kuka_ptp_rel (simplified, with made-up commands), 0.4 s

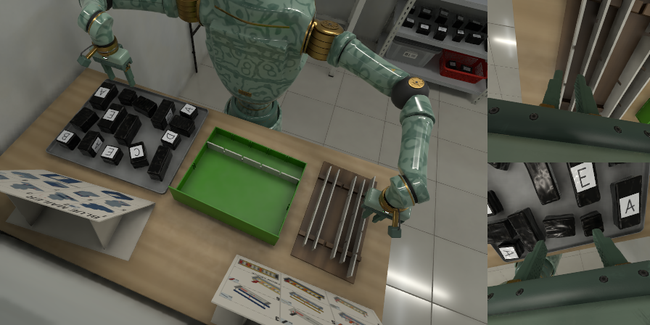R joints 101 76 -70 120 -131 133 -3, 421 -358 181, 0 0 -100, 0 -100 0, 70. L joints 115 66 -109 65 -115 103 -37, 536 555 93, -1 1 -100, -6 -100 -1, 20. Torso joints 227. Base. Camera 937 265 880, -47 -15 -87, -37 93 4

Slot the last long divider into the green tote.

L: PTP_REL {A1 -5.29, A2 -0.59, A3 1.27, A4 -1.06, A5 2.23, A6 -5.32, A7 2.59}
